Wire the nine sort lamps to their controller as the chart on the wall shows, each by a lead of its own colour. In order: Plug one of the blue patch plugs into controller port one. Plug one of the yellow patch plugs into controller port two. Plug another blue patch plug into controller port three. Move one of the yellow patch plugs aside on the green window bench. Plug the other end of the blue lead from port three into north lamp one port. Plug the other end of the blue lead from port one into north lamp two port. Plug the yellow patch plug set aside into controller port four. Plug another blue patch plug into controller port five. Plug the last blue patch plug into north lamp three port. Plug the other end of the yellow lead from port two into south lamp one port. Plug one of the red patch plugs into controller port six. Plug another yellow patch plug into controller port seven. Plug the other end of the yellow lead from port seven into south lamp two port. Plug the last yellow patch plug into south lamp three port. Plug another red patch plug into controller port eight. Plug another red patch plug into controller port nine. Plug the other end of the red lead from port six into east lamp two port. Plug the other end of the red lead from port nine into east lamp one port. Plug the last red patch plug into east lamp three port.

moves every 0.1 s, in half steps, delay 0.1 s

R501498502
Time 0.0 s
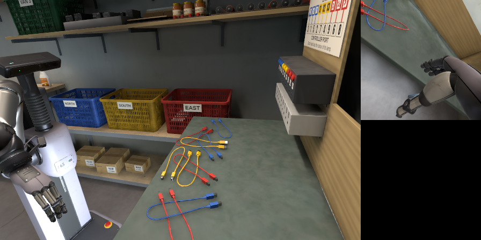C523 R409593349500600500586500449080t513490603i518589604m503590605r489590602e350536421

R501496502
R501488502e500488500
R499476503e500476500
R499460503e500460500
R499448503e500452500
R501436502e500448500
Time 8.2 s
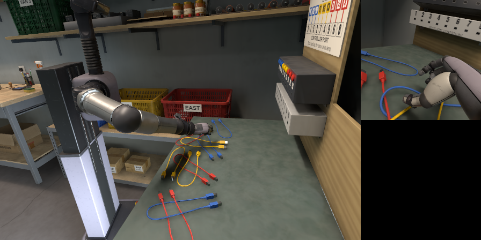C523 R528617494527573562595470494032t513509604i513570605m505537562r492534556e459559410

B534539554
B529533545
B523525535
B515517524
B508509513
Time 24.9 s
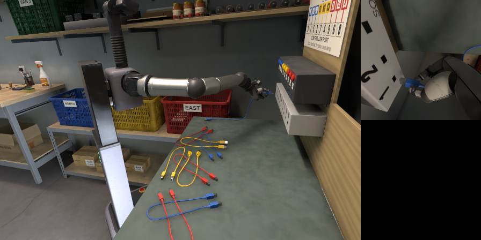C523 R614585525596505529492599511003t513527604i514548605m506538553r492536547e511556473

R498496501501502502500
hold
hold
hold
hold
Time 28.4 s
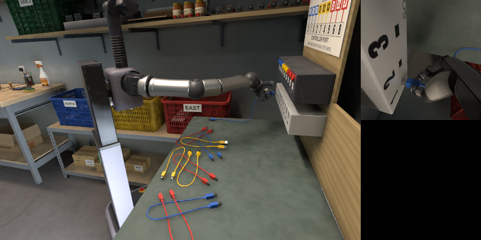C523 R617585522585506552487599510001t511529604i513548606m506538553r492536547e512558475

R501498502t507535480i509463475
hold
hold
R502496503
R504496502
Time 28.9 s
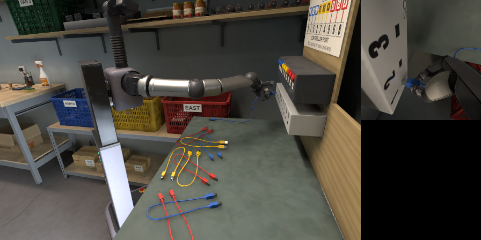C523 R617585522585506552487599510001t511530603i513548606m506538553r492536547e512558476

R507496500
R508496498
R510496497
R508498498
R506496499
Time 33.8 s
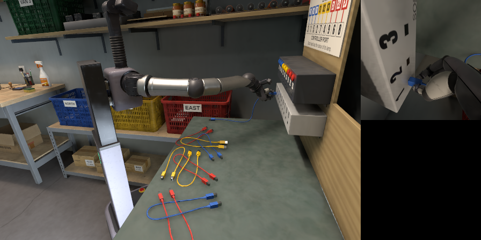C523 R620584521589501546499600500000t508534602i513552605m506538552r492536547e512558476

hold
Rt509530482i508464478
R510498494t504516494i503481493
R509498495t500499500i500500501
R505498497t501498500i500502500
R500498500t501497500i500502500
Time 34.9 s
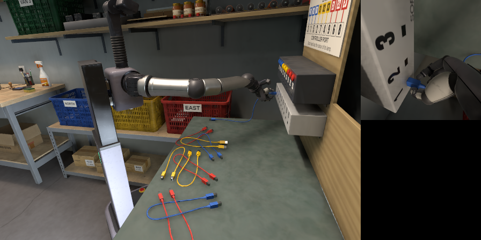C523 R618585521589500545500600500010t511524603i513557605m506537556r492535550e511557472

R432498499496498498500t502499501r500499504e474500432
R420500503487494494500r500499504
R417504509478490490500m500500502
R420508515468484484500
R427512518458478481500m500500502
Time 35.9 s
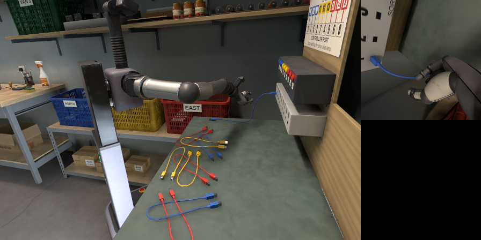C523 R589590526576508564527586457011t512523604i513556605m505537562r492534555e502556454

R440522524445470477500
R440522524445468477500
R438522525447468478500
R438522525447466478500
R435522527448466479500
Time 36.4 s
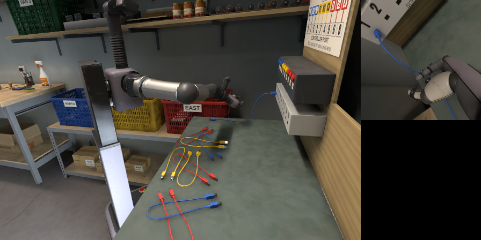C523 R576595531563524574552558437011t512523604i513556605m505537562r492534555e501556452

R435524527448466479500e496510498
R433526528448464479500
R433528528450462478500
R430530527450460478500
R429530528452460477500
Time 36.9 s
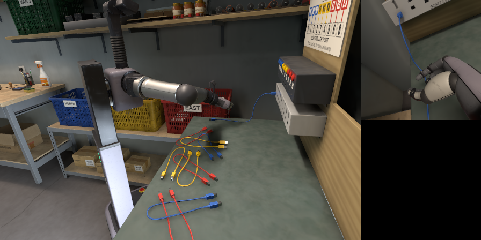C523 R562602537548544576576524439011t512523604i513556605m505537562r492534555e500558451

R426532528452460477500
R424534529453458476500
R422536530455456475500
R421536531458456476500
R419536532460456475500
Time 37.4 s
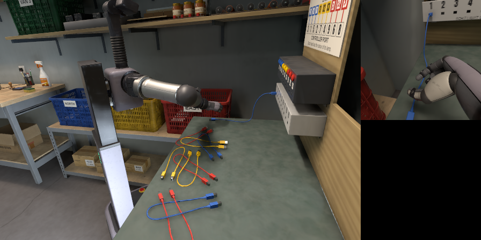C523 R547609542536561571591494459011t512523604i513556605m505537562r492534555e500559451

R425534530462460476500
R434530525468464477500
R449524521476472484500
R464516514484480489500
hold
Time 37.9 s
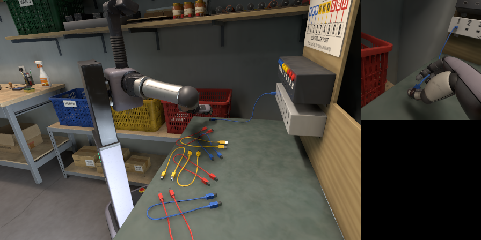C523 R532616547528572563595472490011t512523604i513556605m505537562r492534555e502561454

hold
R497500502
hold
hold
B498499500
B494494500
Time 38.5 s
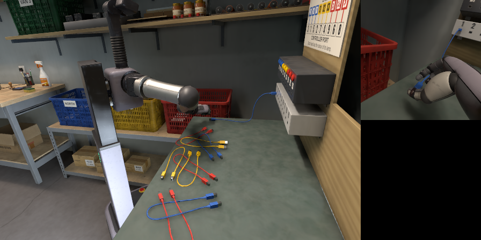C523 R531617548528573562595471492011t512523604i513556605m505537562r492534555e502561454

B487488500
B479482499
B471476499
B465470499
B460465499
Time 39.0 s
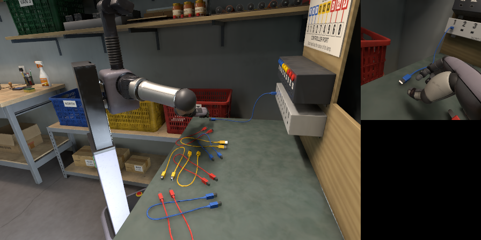C523 R526617533528573562595471492011t512523604i513556605m505537562r492534555e496561439

B455461498
B451458498
B448456498
B447454498
B446453498
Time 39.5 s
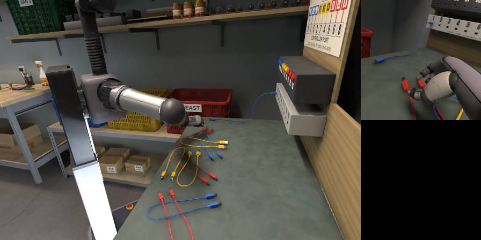C523 R514617500528573562595471491011t512523604i513556605m505537562r492534555e483561407

B446453498
B446454498
B449456499
B452458499
B456462498
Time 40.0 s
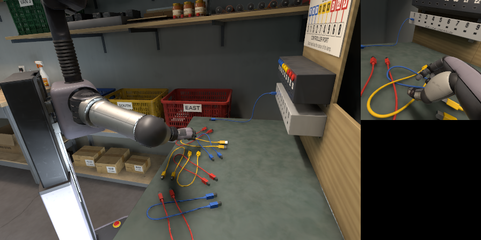C523 R501617469529573562595471491011t512523604i513556605m505537562r492534555e472561380

B461467498
B467472499
B474477499
B480483499
B488489500
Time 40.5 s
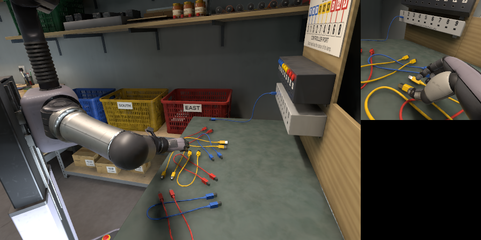C523 R492617445529573562595471490011t512523604i513556605m505537562r492534555e462561353

B495495500
hold
hold
hold
hold
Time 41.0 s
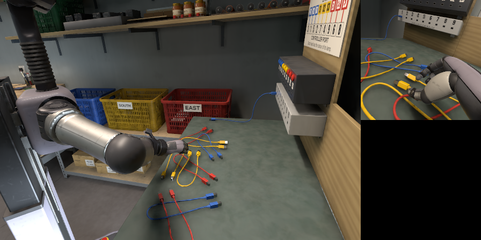C523 R492617444529573562595471490011t512523604i513556605m505537562r492534555e461561352

R502504503t500497500i500504500
R508510509500502500500
R519520517t500497500i500503500
R526528520500504500500
R530534524499504498500
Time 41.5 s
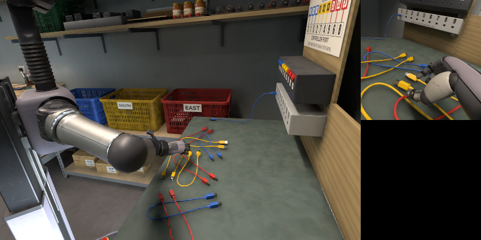C523 R495620446529573562595471489015t512520604i513559605m505537563r492534555e463562355

R528536523499504498500
R520534523
R513528518500502500500
R507520512
R502512508
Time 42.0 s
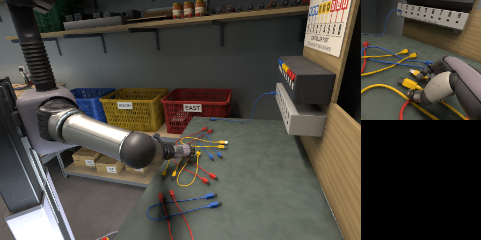C523 R499626450531573561595470487015t513520604i513559605m505537563r492534555e466565362

R500510504
hold
Rt498497501
Rt497496501
Rt496495501
Rt495494501
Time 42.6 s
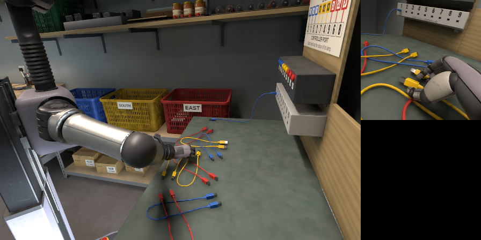C523 R499627450531573561595470487013t515522604i513559605m505537563r492534555e467565362

Rt497506501i500491500
R499508503498500497500t497501500i500496500
R499510503497500490500t499511497i502488497m500500498r500500498
R498510501496500477500t500522491i504478491m500500497
R497508502495500468500t501528488i505473487r500500497
R496506500495500464500t500525489m500500497
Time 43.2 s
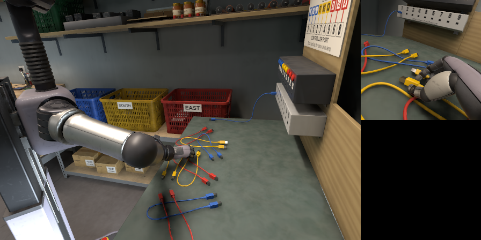C523 R499627451537571560592463488002t516529603i516552605m505537560r492534554e467567364

R496506500493502469500t500521491i501479490m500500497r500500498
R497504499495502480500r500500498
R500488500t502521490i504478489m500500497r500500498
R500464500t502522490i504477489r500500498
R500444500t502518492i503479490m500500498r500500498e496478477
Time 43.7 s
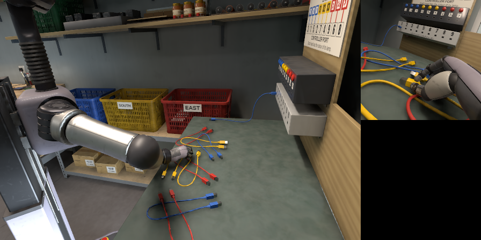C523 R499627451548565558584448488000t513533602i514550604m505537556r492534551e467569366

R498440501t501511496i502486495m500500498r500500498
R498452501t501507498i502490497m500500498r500501498
R498472501m500500498
Rm500501498r500501499
Rr500501499
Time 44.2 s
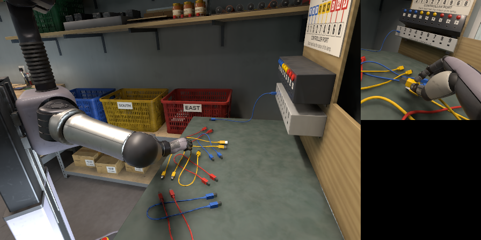C523 R499617450549565558584448488000t513532603i514550605m505537554r492535548e467565363

hold
hold
R498508501501500506500
R499520503502500515500
R501538502504500526500
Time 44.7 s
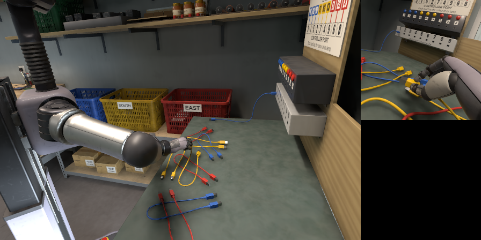C523 R499618450547566558585449488000t513532603i514550605m505538553r492535547e467565363

R501548502506500534500
R502548499505500532500
R500538500505500527500
R500522500
R500510500501500509500t502510496i501489496r500501499
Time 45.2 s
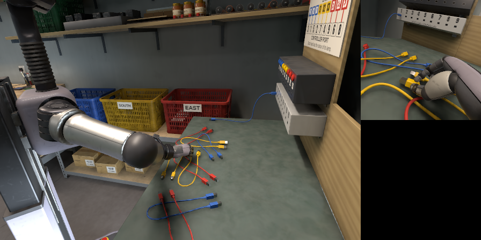C523 R499626451534572561593467487000t513532603i514550605m505538553r492535547e467566363

R500508500t502513495i501487495
Rt502515494i502484494
Rt503517493i503481492
Rt503520491i504479490
Rt501510496i501489496
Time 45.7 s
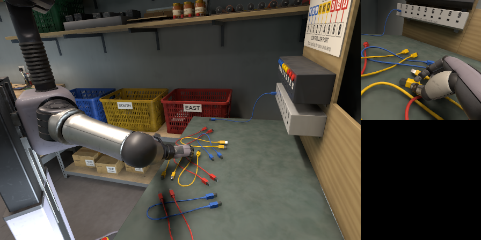C523 R499626451532572561594470487000t513533603i514549605m505538552r492536546e467565362

Rt500499500i501500500
Rt500498500i500502500
Rt500497500i500503500
Rt500496500i499504500
Rt500491500i499509500m500499502r500499502
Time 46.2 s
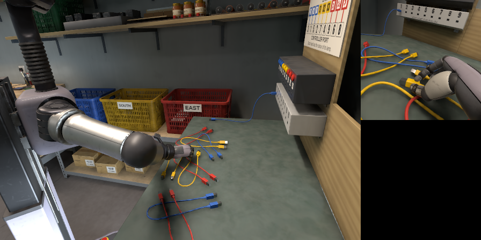C523 R499627451532572561595470487002t513530603i514551605m505538552r492536546e467565362

Rt500490501i499509500m500500505r500499504
Ri499508500m500500505r500499505
Rt499491502i499505500m500500505r500499505
Rt497490502i499500500m500500505r500499504
Rt497489502i500498500m500499504r500499504
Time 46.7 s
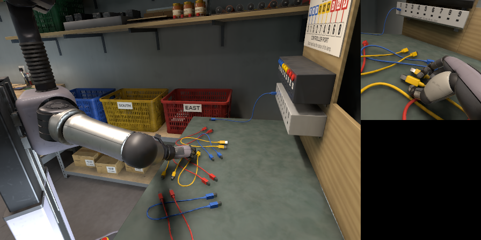C523 R500627450531573561595471486012t515525603i513563605m505537558r492535552e467565362

Rt496489501i500497500m500499503
R496502500t496488501m500500501
R492498498t495488501m500500501
R485490490t495488501
R476478479t495489501
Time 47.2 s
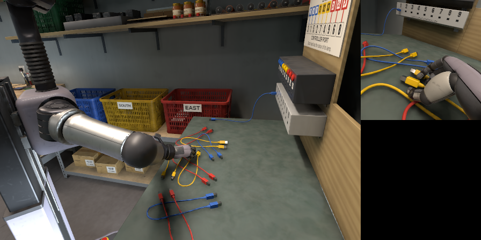C523 R499626450531573561595471487016t514520604i513560605m505537562r492534555e466565362

R469464467t495492501
R463454461t497497500
R464454463t501505500
R471464471t503508499
R482476481t503507500
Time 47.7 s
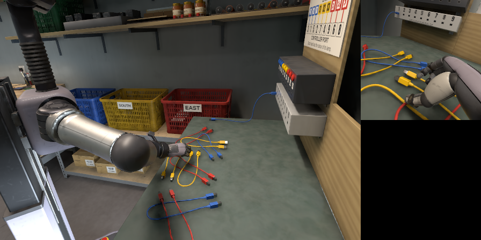C523 R493619443531573561595471487023t510513605i513560605m505537562r492534555e462561352

hold
hold
R498498501
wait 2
R504502507t500501499i500501500
R512508512t500506499i500496500
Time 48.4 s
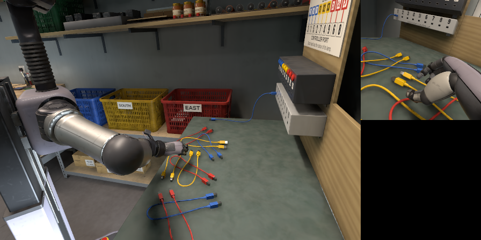C523 R491617441531573561595471487017t512519605i513560605m505537562r492534555e460561351

R523520523499502498500t500501500i500499500
R533528532499506498500t501506499i501495499e524518541
R538534536500506500500t500498500i500501500
R538538536500506500500t500498500
R530536531
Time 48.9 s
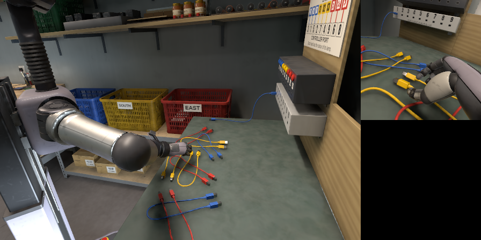C523 R497622447533573560594470484012t513522604i513558605m505537562r492534555e465564359

R519532524
R510522517
R505514509
R503510505
Rt498496501
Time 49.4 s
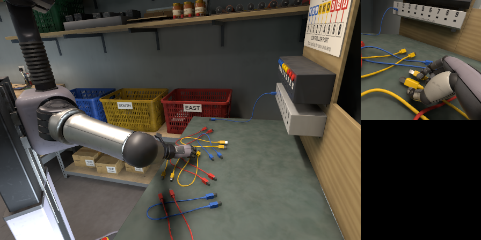C523 R501627450534573560594470483013t515522604i513559605m505537562r492534555e467566364

Rt497495501
Rt496495501
Rt495494501
Rt494493501
Rt493492501
R499502503t493491501
R498496501t492491501
R496488500496502500500t492490501
R487476494492504502500
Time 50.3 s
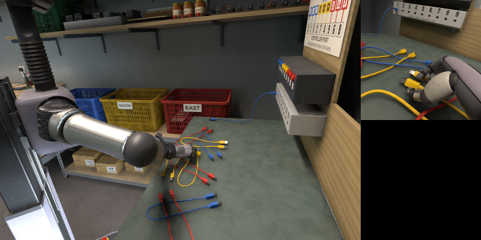C523 R501626451534573560594470483014t513521604i513559605m505537562r492534555e467565364

R476464486485506502500
R468454482480506502500
R460448480474506504500t503504500
R462454479475506505500t505506500
R466462483480506505500
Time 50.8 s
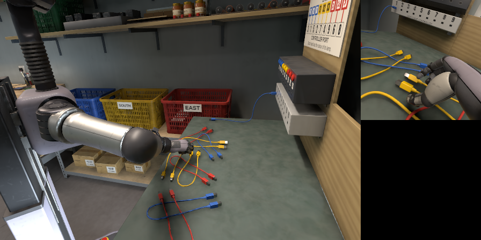C523 R496619447534580549594470483021t509514605i513559605m505537562r492534555e467560362

R477476488488504503500
R488486495
R495494499
hold
hold
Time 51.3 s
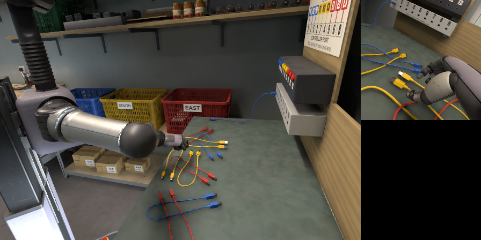C523 R492615445534584542594471483017t512518605i513559605m505537562r492534555e467558361

R498490501t501504499i500497500
R498478501t501505499
R498458501t501514497i501489498m500500498r500500499e494490490
R498440501t500502500i500498500m499500500r500500501
R498428501t500511497i501489497m500500499r500500499
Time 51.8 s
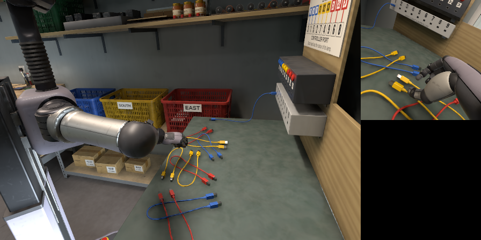C523 R492609445534584542594471483004t513528603i514552604m505537561r492534555e466556359

R498426501t499495501i499504501m500500501r500500501
R499440503t500496501
R499456503
R499476503
R498488501
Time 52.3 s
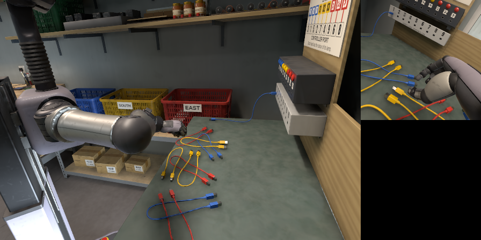C523 R492598445534584542594471483010t513524604i513555605m505537562r492534556e465551357

hold
hold
hold
B498499503
B494498512
B487495526
